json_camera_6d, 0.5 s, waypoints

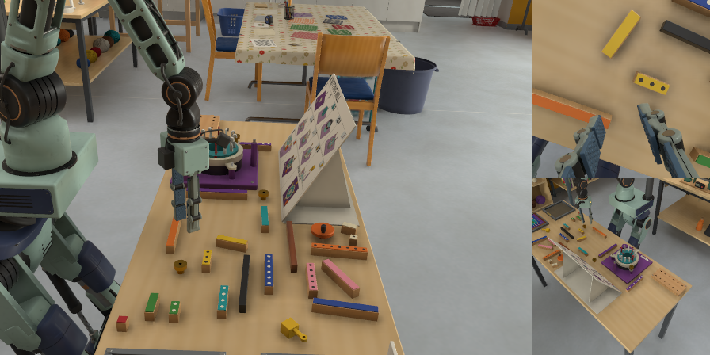R -169 82 1096, -5 89 46, 60 40 -70, 44. Base. Camera 686, 4 -89 -46
{"arm": {"position": [-0.169, 0.082, 1.096], "rotation": [0.802, -0.243, 0.546, 0.596, 0.395, -0.699], "gripper": 0.044}, "base": [0.000, 0.000, 0.000]}

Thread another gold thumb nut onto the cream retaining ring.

{"arm": {"position": [-0.178, 0.142, 1.063], "rotation": [0.621, -0.333, 0.709, 0.782, 0.314, -0.538], "gripper": 0.044}, "base": [0.000, 0.000, 0.000]}
